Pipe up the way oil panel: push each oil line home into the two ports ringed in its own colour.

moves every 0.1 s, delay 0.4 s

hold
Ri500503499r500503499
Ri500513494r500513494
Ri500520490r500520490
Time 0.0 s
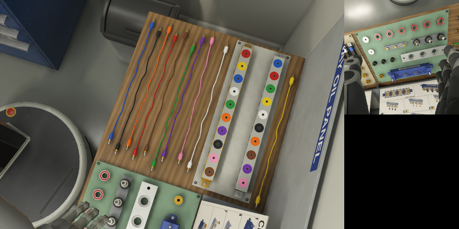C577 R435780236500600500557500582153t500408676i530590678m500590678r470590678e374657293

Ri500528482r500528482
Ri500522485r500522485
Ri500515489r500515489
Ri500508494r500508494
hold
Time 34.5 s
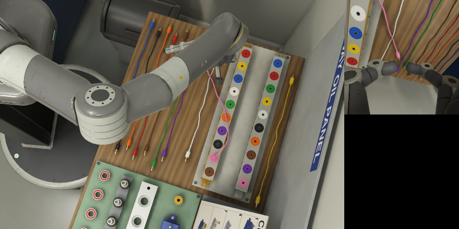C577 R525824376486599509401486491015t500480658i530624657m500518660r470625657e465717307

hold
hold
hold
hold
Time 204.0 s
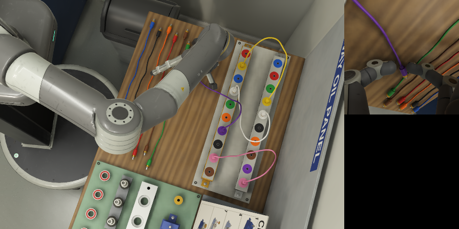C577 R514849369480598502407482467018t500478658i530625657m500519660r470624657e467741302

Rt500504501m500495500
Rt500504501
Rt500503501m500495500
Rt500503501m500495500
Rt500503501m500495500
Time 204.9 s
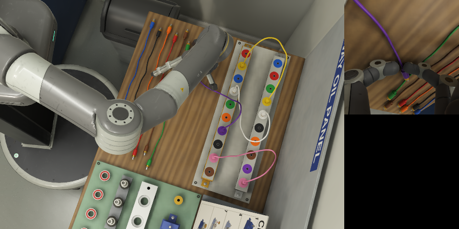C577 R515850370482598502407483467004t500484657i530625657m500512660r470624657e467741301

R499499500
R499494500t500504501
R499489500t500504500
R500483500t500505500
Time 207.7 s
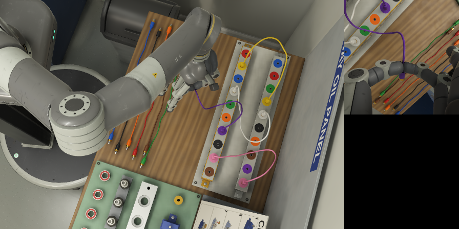C577 R517806338504595468410490458000t500491658i530594676m500511661r470595676e449703296

R531503461487496492500e505511497
R533507463488495492500e507515496
R533511464489495492500e508519496
R532512466489496492500e509521496
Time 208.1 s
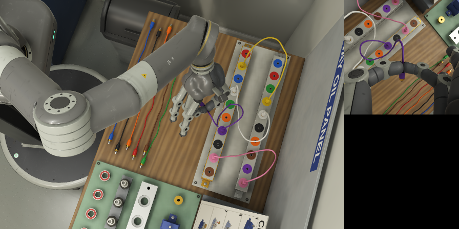C577 R526802321516587453412492454000t500491658i530594676m500511661r470595676e447701295

R530513469490496493500e509522496
R529515471491496493500e509523497
R527517473491496493500e509523498
R524517475492496494500e509522499
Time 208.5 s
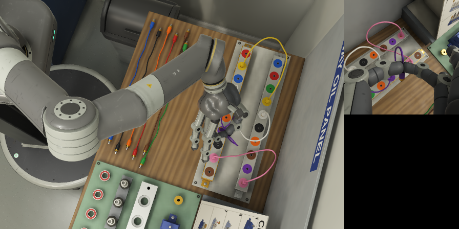C577 R541805304528575440414493450000t500491658i530594676m500511661r470595676e451709293

R521518478493497495500e508522499
R517521483495498496500e507523499
R512524489497498497500e507522500
R506525495498498498500e506521500
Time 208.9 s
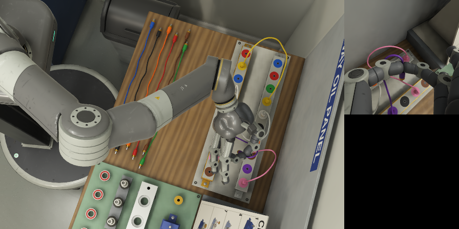C577 R553811291538563432416493446000t500491658i530594676m500511661r470595676e455719292

R501525499499499499500e505520500
R500523501
R500518501
R500509500
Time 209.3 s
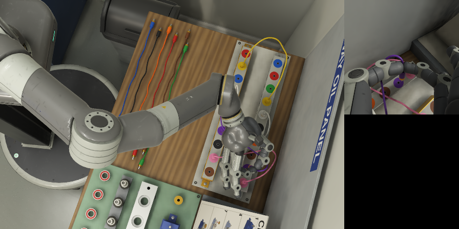C577 R560821283543556429417493444000t500491658i530594676m500511661r470595676e458729292

hold
R499500500
hold
hold
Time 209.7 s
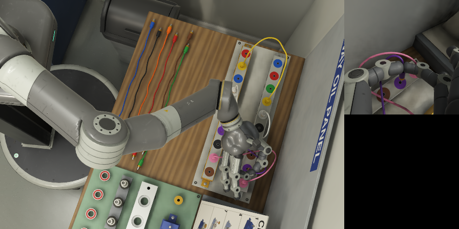C577 R560829284543556429418493444000t500491658i530594676m500511661r470595676e459734293

hold
hold
hold
hold
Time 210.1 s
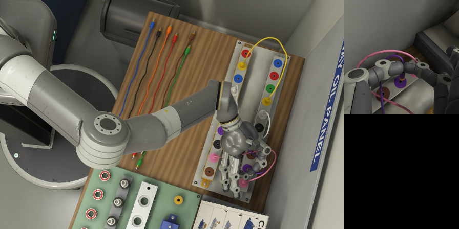C577 R560829284543556429418493444000t500491658i530594676m500511661r470595676e459734293

hold
hold
hold
hold
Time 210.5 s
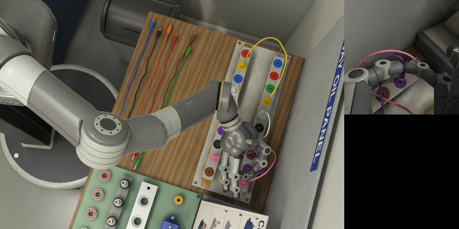C577 R560829284543556429418493444000t500491658i530594676m500511661r470595676e459734292

hold
hold
hold
hold
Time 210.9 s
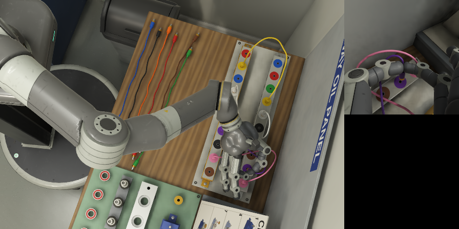C577 R560829284543556429418493444000t500491658i530594676m500511661r470595676e459734293

hold
hold
hold
hold
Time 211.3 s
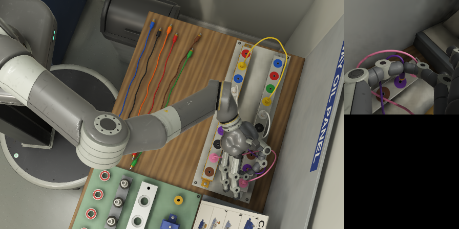C577 R560829284543556429418493444000t500491658i530594676m500511661r470595676e459734293

hold
hold
hold
hold
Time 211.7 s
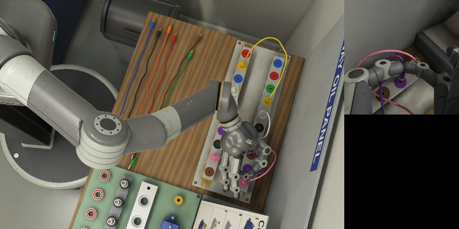C577 R560829284543556429418493444000t500491658i530594676m500511661r470595676e459734293

hold
hold
hold
hold
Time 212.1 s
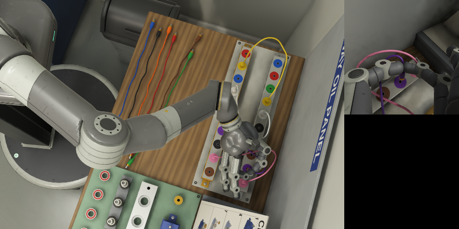C577 R560829284543556429418493444000t500491658i530594676m500511661r470595676e459734293

hold
hold
hold
hold
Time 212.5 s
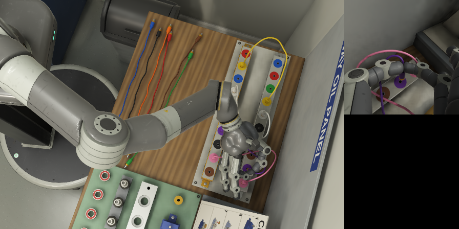C577 R560829284543556429418493444000t500491658i530594676m500511661r470595676e459734293

hold
hold
hold
hold
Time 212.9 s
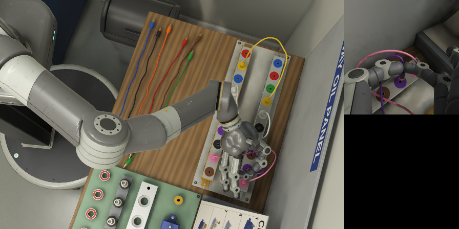C577 R560829284543556429418493444000t500491658i530594676m500511661r470595676e459734293

hold
hold
hold
hold
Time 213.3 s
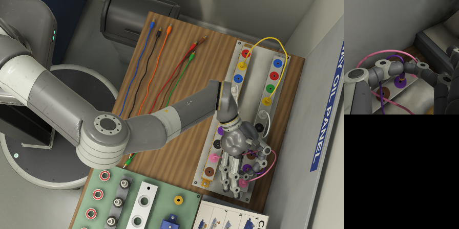C577 R560829284543556429418493444000t500491658i530594676m500511661r470595676e459734293

hold
hold
hold
hold
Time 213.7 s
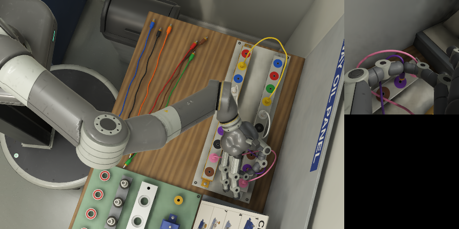C577 R560829284543556429418493444000t500491658i530594676m500511661r470595676e459734293

hold
hold
hold
hold
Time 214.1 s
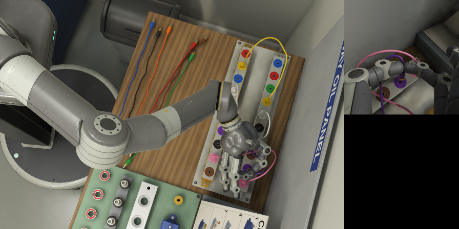C577 R560829284543556429418493444000t500491658i530594676m500511661r470595676e459734293

hold
R501504501
R502509501
R502509501
